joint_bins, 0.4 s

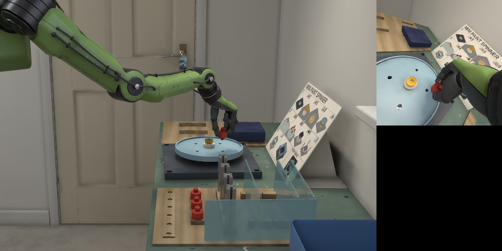R joints 46 5 48 -57 6, 723 -224 138, -1 0 -100, 99 -15 -1, 25, tips 15 27 125, 24 67 125, 6 68 125, -10 43 56. Torso joints 795. Base. Camera -557 -1358 627, 68 69 -27, 71 -70 1

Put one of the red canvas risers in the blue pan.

144 126 97 142 123 28 128 128 128 128 128 128 128 128 128 128 128 128 128 128 128 128
